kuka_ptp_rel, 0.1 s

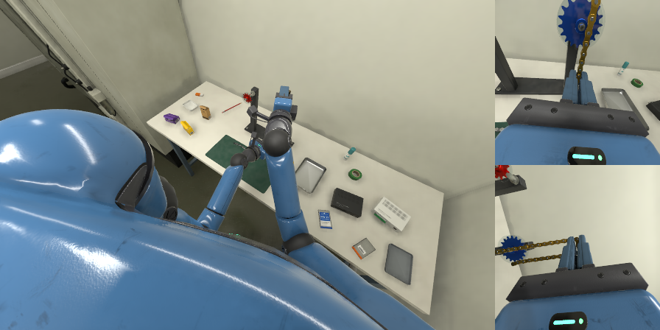R joints -46 26 111 -38 -52 115, 596 162 459, 96 29 1, -2 0 100, 8. L joints 4 -5 108 43 -31 137, 611 171 194, 94 -29 -17, -30 -95 0, 8. Torso joints 699. Camera 91 32 810, 46 25 -85, 47 -88 0

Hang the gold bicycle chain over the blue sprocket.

R: GRIP(0.0)
L: GRIP(0.0)
